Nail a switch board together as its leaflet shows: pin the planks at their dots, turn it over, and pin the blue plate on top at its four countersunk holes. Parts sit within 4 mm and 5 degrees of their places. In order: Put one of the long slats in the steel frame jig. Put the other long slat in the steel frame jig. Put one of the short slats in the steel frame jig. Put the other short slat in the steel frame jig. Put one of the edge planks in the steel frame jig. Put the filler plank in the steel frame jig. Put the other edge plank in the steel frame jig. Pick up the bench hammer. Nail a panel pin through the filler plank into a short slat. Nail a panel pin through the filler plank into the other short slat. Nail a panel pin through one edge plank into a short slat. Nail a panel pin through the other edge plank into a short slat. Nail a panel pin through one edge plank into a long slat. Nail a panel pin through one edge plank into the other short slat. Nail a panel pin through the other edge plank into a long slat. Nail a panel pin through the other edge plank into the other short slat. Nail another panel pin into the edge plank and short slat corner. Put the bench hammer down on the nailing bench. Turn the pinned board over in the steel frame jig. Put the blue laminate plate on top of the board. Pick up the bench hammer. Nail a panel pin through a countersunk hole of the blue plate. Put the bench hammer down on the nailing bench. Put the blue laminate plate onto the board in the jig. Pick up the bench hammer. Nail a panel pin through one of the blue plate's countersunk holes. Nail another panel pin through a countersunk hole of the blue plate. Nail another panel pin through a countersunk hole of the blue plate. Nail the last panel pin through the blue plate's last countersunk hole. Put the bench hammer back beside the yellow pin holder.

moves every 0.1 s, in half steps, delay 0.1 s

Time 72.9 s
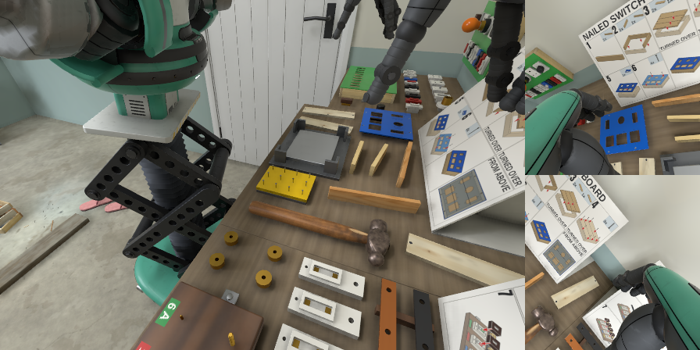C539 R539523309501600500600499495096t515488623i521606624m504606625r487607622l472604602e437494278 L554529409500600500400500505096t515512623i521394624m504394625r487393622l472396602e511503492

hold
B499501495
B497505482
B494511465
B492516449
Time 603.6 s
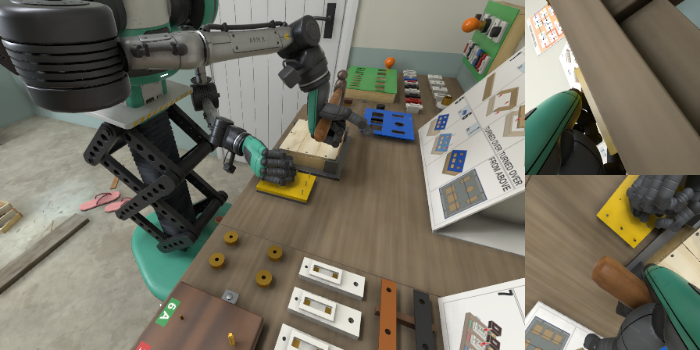C539 R543566358586540469465591520012t526514624i521542564m505540564r490536561l480535560e448517320 L516591366599513494506500600003t517466606i518440608m506457574r490460566l478461559e444587473

hold
hold
L503502497e509500500
L506504496e520500500
L508502497e525498502
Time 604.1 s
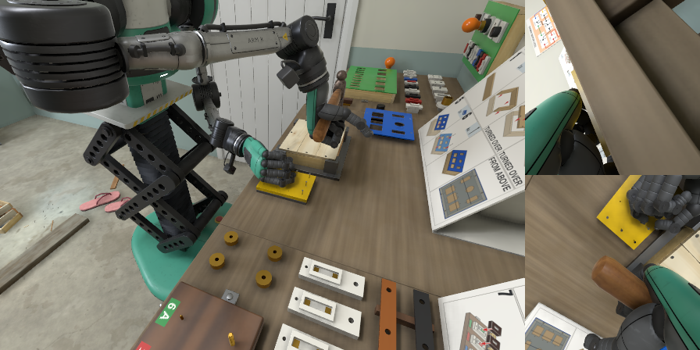C539 R543566358586540469465591520012t526514624i521542564m505540564r490536561l480535560e448517320 L516592366599513494506500600003t517466606i518440608m506457574r490460566l478461559e446587473

L507500499e523498503
L504500500e514498502
hold
hold
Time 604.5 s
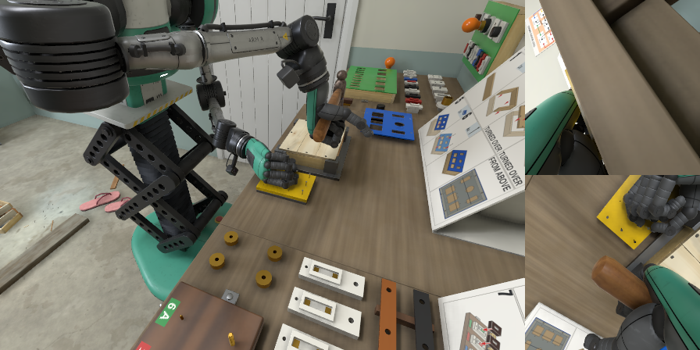C539 R543566358586540469465591520012t526514624i521542564m505540564r490536561l480535560e448517320 L517592365599513494506500600003t517466606i518440608m506457574r490460566l478461559e450586474

Lt500498500i500503500
Lt500495500i500505500
Li500505500
Li501505499
Li501505499
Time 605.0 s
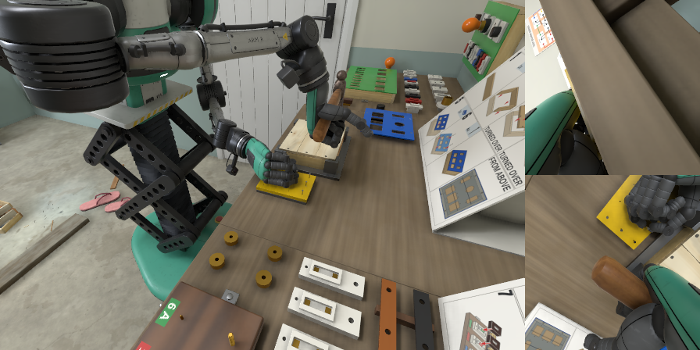C539 R543566358586540469465591520012t526514624i521542564m505540564r490536561l480535560e448517320 L518592365599513494506500600000t517462606i518444608m506457574r490460566l478461559e450586474

hold
Lt500497500
Lt500496500
Li500501500
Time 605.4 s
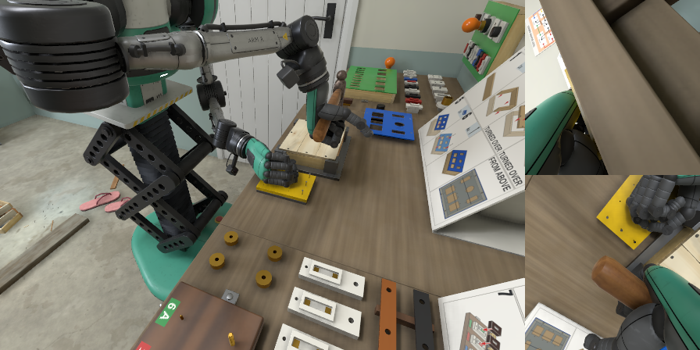C539 R543566358586540469465591520012t526514624i521542564m505540564r490536561l480535560e448517320 L518592365599513494506500600000t517461606i519448608m506457574r490460566l478461559e450586474

Lt501500499i500501499m500500499r500500499
Lm500500498r500500498l501499499
Ll501499498
Lt500499500i500502500m500500498r500499498
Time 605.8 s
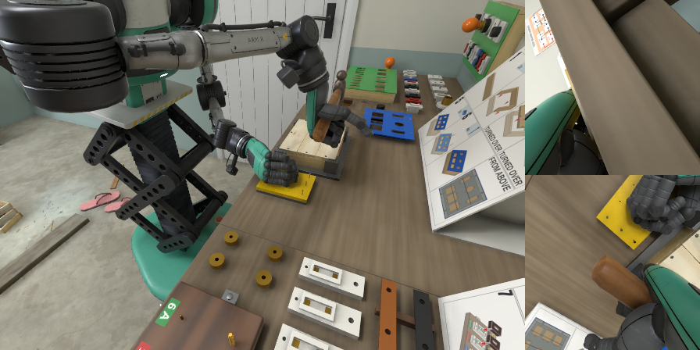C539 R543566358586540469465591520012t526514624i521542564m505540564r490536561l480535560e448517320 L517592365599513494506500600000t518460606i519448608m506457573r490460565l478461559e450586474

R501498503
R508496506 L500496500
R517496512509498500500 L500490500
R528494516512496499500 L499482502e508500501
